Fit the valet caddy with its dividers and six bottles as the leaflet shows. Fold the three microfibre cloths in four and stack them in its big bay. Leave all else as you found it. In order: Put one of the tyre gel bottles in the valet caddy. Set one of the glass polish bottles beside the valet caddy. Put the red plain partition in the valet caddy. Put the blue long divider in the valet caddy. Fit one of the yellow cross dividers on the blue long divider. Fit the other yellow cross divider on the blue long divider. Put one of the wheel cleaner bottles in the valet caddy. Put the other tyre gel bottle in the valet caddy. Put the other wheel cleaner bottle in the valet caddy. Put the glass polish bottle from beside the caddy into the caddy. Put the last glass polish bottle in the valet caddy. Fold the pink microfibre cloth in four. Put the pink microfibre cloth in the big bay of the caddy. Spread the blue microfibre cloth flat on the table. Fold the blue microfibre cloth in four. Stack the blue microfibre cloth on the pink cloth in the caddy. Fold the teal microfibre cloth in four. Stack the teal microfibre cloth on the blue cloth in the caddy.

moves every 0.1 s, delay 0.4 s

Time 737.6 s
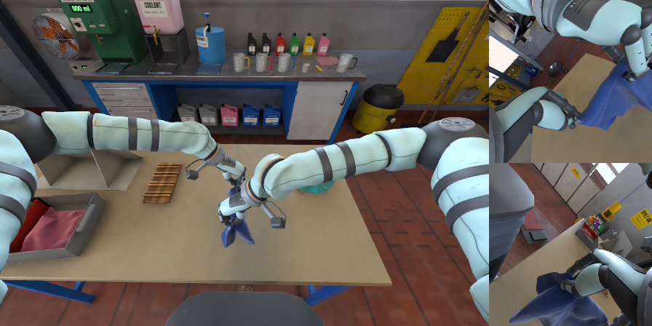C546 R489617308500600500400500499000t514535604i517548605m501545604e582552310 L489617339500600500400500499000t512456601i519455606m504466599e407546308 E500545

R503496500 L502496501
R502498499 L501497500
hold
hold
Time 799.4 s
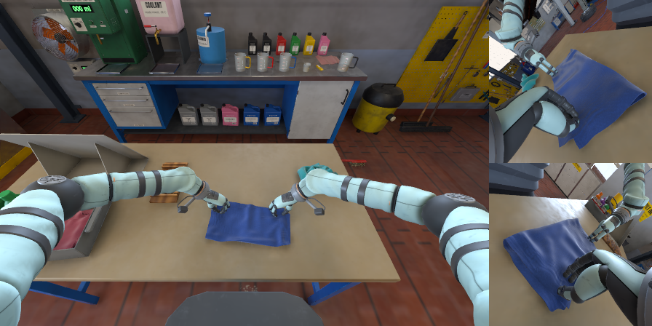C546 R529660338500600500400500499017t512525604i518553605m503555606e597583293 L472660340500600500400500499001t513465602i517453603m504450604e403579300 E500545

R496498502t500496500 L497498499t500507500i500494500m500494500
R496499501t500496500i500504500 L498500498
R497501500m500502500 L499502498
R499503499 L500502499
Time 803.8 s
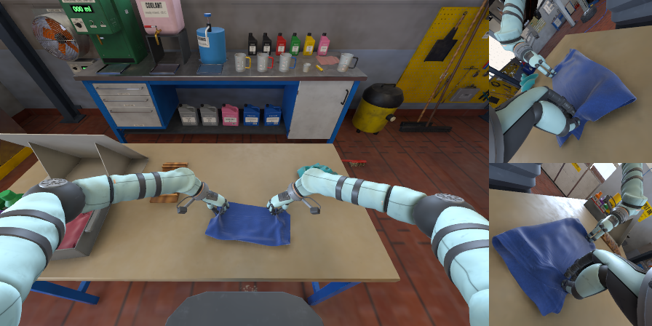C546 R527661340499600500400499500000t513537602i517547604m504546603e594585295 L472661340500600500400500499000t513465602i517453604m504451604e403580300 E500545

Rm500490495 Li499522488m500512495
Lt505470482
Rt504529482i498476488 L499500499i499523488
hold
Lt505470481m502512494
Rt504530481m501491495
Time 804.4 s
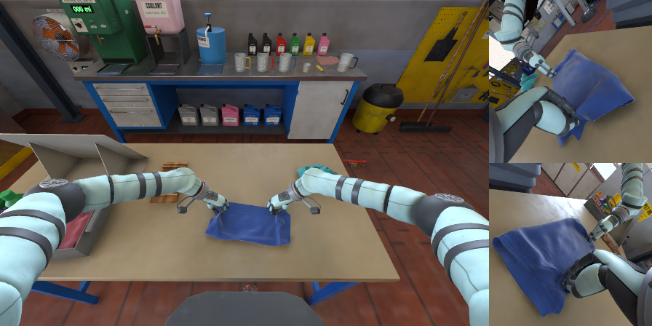C546 R527661340499600500400499500000t513537602i518547604m503545604e594585295 L472661340500600500400500499000t513464603i517453605m503452604e403580300 E500545

Ri497476487
Li498524487
hold
hold
Ri497476487 Lm502513494
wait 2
Rm501490495
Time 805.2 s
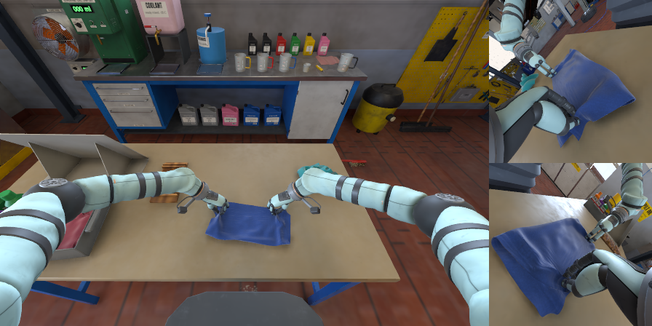C546 R527661340499600500400499500000t514538603i519546605m503544603e594585295 L472661340500600500400500499000t513464603i518453605m502452605e403580300 E500545

hold
hold
R501500498 L499499499
R501497497 L499497499
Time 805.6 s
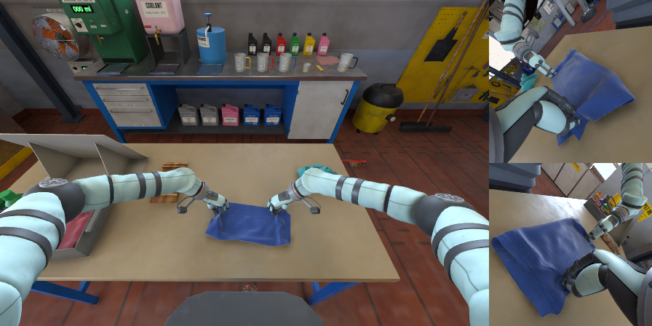C546 R527661340499600500400499500000t513538603i518546605m503544604e594585295 L472661340500600500400500499000t515464603i518453605m507452605e403580300 E500545

R501494497 L499494499
R501491497 L499491498
R501489496 L500489497
R501489495501500499500 L500489497
R502489495500501499500 L500489498501501500500t503469481
R502489494500502500500 L501489498
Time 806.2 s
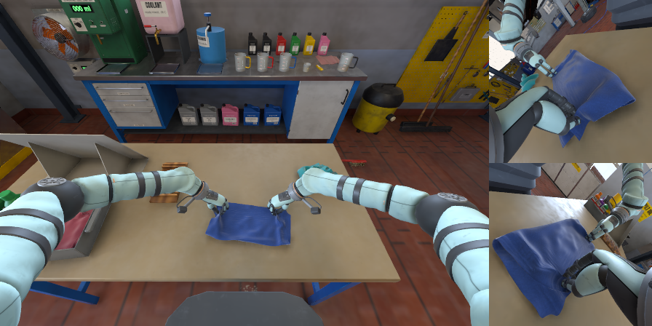C546 R527660339500600500400500499000t513538603i518546605m503544603e595584294 L472660339500600499400500499000t515464603i518453605m507452605e403579299 E500545

R502489494 L501489498500501501500
R502490494500501500500 L501490498500502501500
R502490494500502500500 L501489499500502500500
R503490494 L501489498500502500500
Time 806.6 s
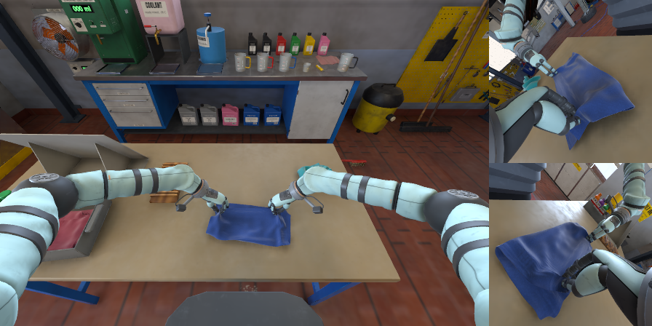C546 R527656337500600500400500500000t513538603i518546605m503544604e598581294 L473656339500600500400500500000t515464603i518453605m507452605e401576300 E500545

R502490494500501500500i497475486 L501490498
R502491495500501500500 L501492498500501500500
R501493496 L500493499
R501495496500501499500 L500494499500501500500
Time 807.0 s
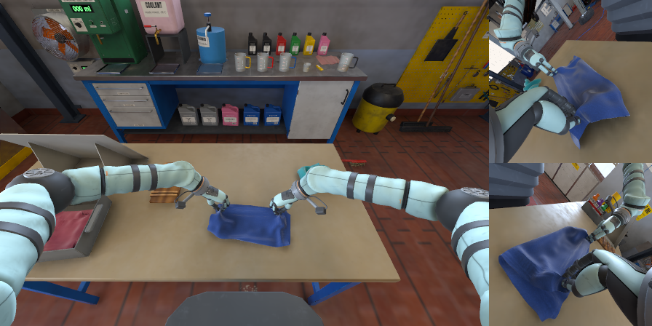C546 R528652335500600501400500502000t513538603i518546605m503544604e601578293 L473652338500600500400500502000t515464603i518453605m507452605e400574301 E500545

R501496498
hold
L499498499
hold
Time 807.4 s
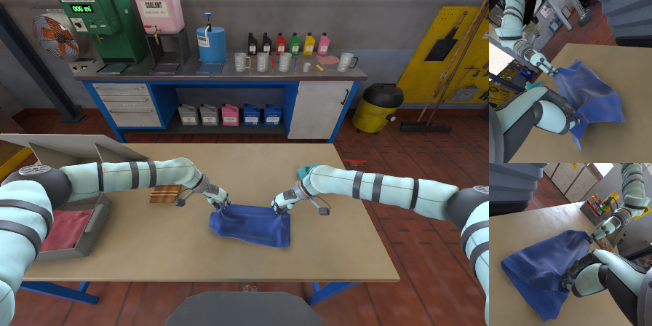C546 R528649333500600501400500504000t513538603i518546605m503544603e603576292 L474649338500600500400500504000t515464603i518453605m507452605e400572301 E500545

hold
R499500499 L498501500
R498501499 L498504500
R498502499500500501500 L497506501501499500500
R498502500 L497508501501498500500
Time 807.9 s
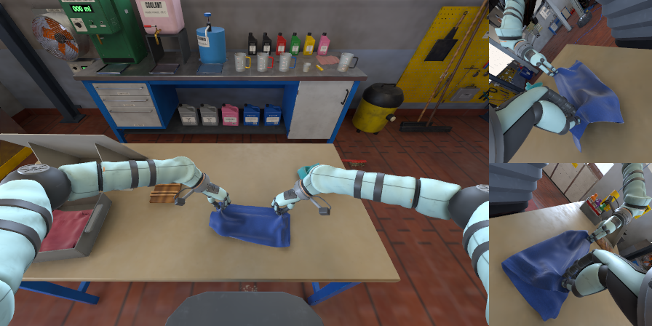C546 R529648333501600500400501504000t513538603i518546605m503544604e603575292 L474648338500600500400500505000t515464603i518453605m507452605e400572301 E500545

R497502501 L497509501500498500500
R496503500 L496510501
R496503500 L496510501500499500500
R497503500 L497510501501498500500e504505500
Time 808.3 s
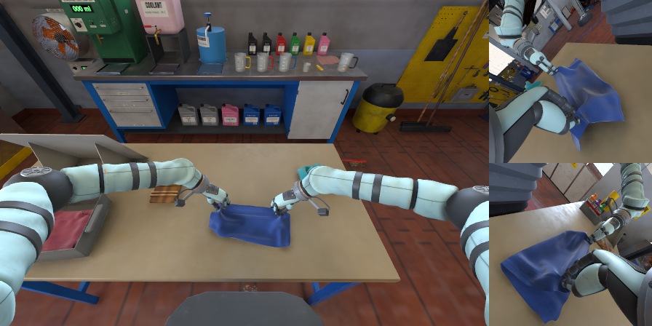C546 R528649333500600500400500504000t513538603i518546605m503544603e603576292 L473651339500600500400500503000t515464603i518453605m507452605e400573301 E500545

R498503500 L498509501
R498503500 L499507500500499500500
R499502500 L499505499
R499500500 L499503499
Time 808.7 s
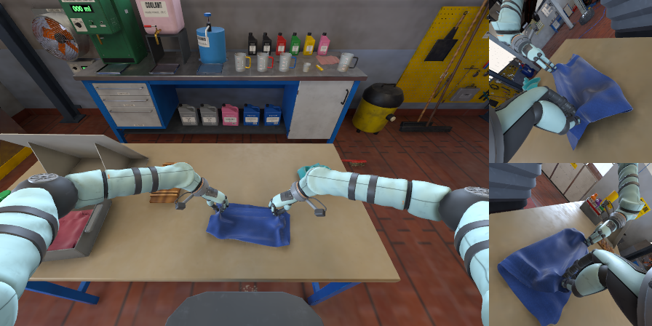C546 R526651334500600500400500504000t513538603i518546605m503544603e601578293 L472656339500600500400500501000t515464603i518453605m507452605e401577300 E500545

L499501499
R500499499
hold
hold
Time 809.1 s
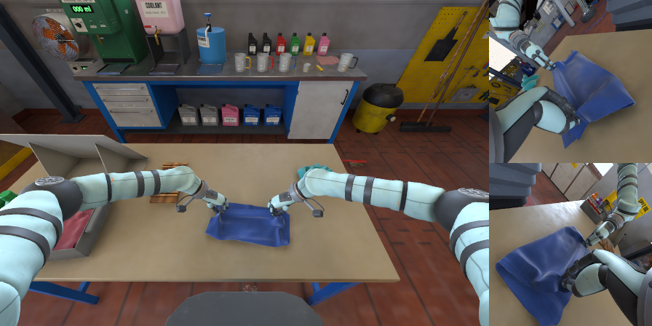C546 R525653334500600500400500504000t513538603i518546605m503544603e600579293 L472659340500600500400500500000t515464603i518453605m507452605e402579300 E500545

L499499499
L498499499t502477488i498519491m497510495
Lt499494497i499507497m497504498
L498499499t498506501i499499500m498499500
Lt498510502i500495500m499495500
L498498499i500497500m500498500
L498498499500499501500t499510501i500493500m499494500
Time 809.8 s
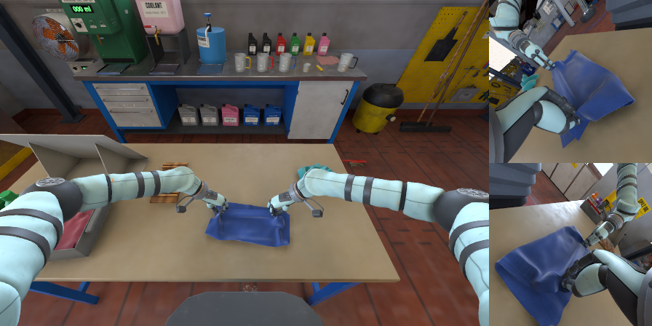C546 R525653334500600500400500504000t513538603i518546605m503544604e600579293 L471660340500600500400500500000t515464603i518453605m506452605e402579299 E500545

Rt505531480 Lt500503500i500498500m500497500
L499499499t500504500i500495500m500493500
Lt501500500i500499500m500499500
L499499499t500505500i500495500m500496500
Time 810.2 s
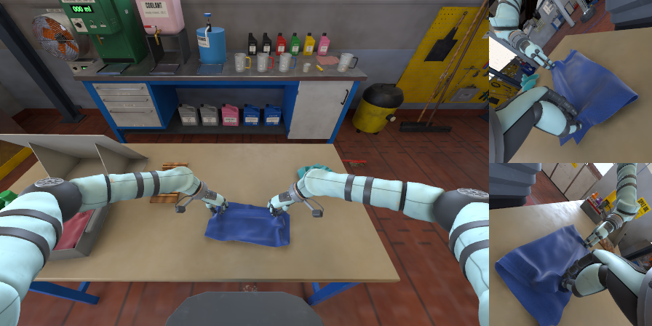C546 R525653334500600500400500504000t513538603i518546605m503543603e600579293 L471660340500600500400500500012t512473605i518449606m504448605e402579299 E500545

L499498499t500502500i500499500m500500499
L499498499t500506500i500495500m500496500
L499499499
hold
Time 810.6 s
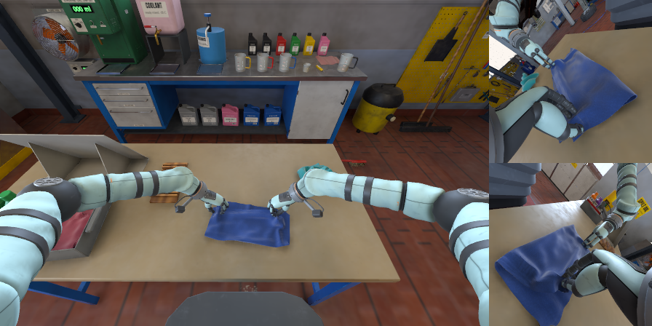C546 R525653334500600500400500504000t513538603i518546605m503543603e600579293 L470660340499600500400499499021t512477605i518444606m503443605e402579299 E500545

hold
Lm500499500
hold
hold
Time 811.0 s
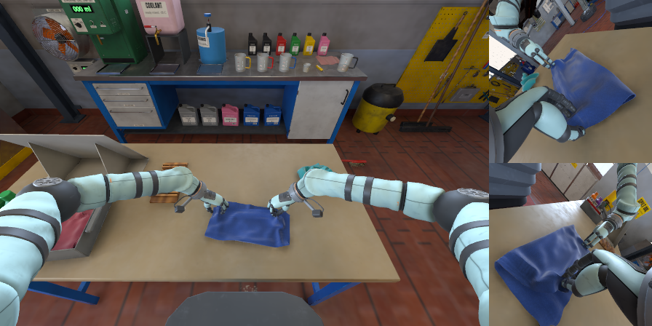C546 R525653334500600500400500504000t513538603i518546605m503543603e600579293 L470660340499600500400499499030t512482605i518440606m503439605e401579299 E500545

L500495499
L500492499
L500489499
L500487499t500499500
L501487501501501499500
L502487503t500497500i500502500m500503500
